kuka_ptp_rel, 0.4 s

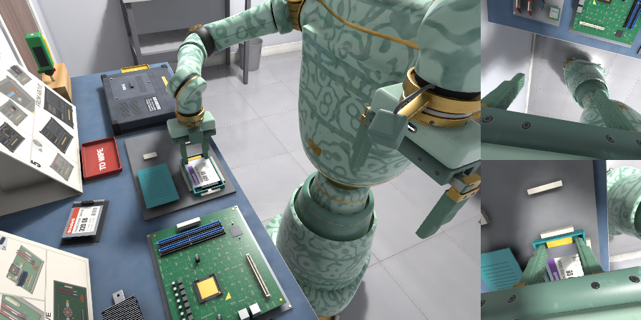R joints 75 31 -78 105 -148 115 123, 460 -109 32, 0 2 -100, -100 0 0, 46. L joints 21 134 4 129 162 -91 57, 324 340 304, 0 0 -100, 0 -100 0, 110. Torso joints 280. Base. Camera 602 496 588, -30 -67 -68, -92 40 2

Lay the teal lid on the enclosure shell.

R: PTP_REL {A1 0.69, A2 0.02, A3 0.14, A4 0.23, A5 0.37, A6 0.62, A7 -0.13}
R: GRIP(45.8)
